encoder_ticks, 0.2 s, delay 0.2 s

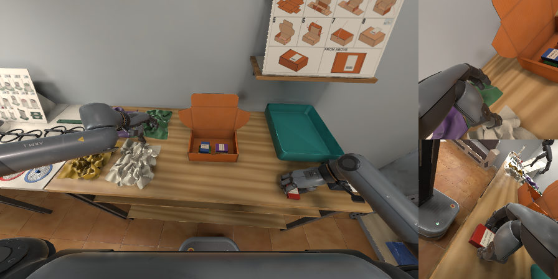R joints -26 57 11 123 93 -80 -71, 336 -344 820, -1 1 -100, 11 99 1, 39, tips 17 17 123, 26 73 124, 6 73 124, -15 73 121. L joints 41 97 -59 132 46 -37 55, 534 259 955, 9 -2 -100, -95 28 -9, 70, tips 16 -4 124, 27 -90 125, 6 -90 125, -16 -91 121. Torso joints 648. Base. Head 0 50. Camera 127 0 1398, 64 0 -77, 0 -100 0
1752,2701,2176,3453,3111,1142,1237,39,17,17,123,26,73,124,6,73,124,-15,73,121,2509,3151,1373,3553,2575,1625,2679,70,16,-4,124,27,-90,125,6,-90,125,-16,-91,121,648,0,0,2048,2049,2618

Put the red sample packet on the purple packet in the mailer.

1739,2730,2300,3517,3195,1075,1310,25,17,31,121,25,64,123,6,69,124,-15,71,120,2509,3151,1373,3552,2575,1625,2678,70,16,-3,123,28,-90,125,6,-90,125,-16,-91,121,648,0,0,2048,2049,2618
